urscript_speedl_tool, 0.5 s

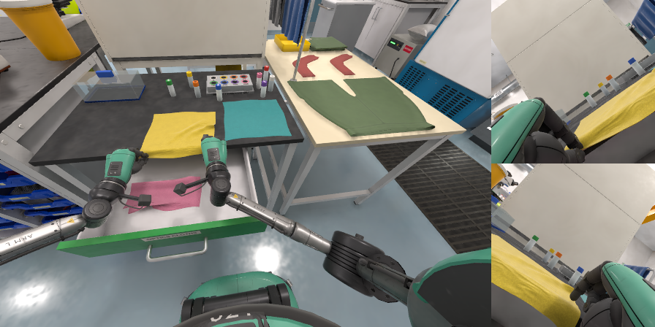R -121 429 412, -18 65 73, -14 -76 64, 23, tips 15 20 124, 15 73 125, 6 43 74, -10 40 66, -21 39 59. L -331 428 363, -1 64 76, 3 76 -64, 0, tips 15 -39 125, 18 -49 125, 6 -45 63, -10 -43 56, -22 -41 51. Base. Head -8 42. Camera 1249, 2 78 62, 100 -2 0

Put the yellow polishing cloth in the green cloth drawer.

speedl(in_tool([0.001, -0.007, -0.005, 0.00, 0.01, 0.01]), a=5) # right
rq_move(212) # right
set_thumb([0.000, 0.005, 0.001]) # right
set_index([0.001, -0.005, -0.001]) # right
set_middle([0.000, 0.000, 0.000]) # right
set_ring([0.000, 0.001, 0.000]) # right
set_little([0.000, 0.000, 0.000]) # right
speedl(in_tool([0.000, 0.000, 0.000, 0.00, 0.00, 0.00]), a=5) # left
rq_move(255) # left
set_thumb([0.000, 0.000, 0.000]) # left
set_index([0.000, 0.000, 0.000]) # left
set_middle([0.000, 0.000, 0.000]) # left
set_ring([0.000, 0.000, 0.000]) # left
set_little([0.000, 0.000, 0.000]) # left
set_base([0.000, 0.000, 0.000])
set_head([0.00, 0.00])
